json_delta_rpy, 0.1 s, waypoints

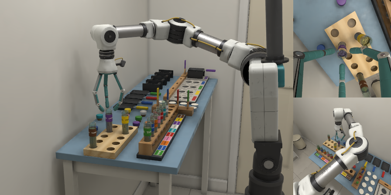R 630 -50 981, 0 0 -100, -49 87 0, 43, tips 0 -27 200, 24 14 200, -25 14 199. Base. Camera 96 1334 1467, 25 -92 -29, -97 -26 0

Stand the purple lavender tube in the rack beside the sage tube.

{"arm": {"position": {"x": -0.5, "y": -0.6, "z": -20.2}, "rotation": {"roll": 0.0, "pitch": 0.1, "yaw": 0.0}, "grip": 0.15, "thumb": {"thumb_x": 0.0, "thumb_y": 7.1, "thumb_z": -0.5}, "index": {"index_x": -7.2, "index_y": -3.6, "index_z": -0.5}, "middle": {"middle_x": 6.2, "middle_y": -3.6, "middle_z": -0.5}}, "base": {"forward": -0.1, "left": -0.2, "turn_left": 0.0}}
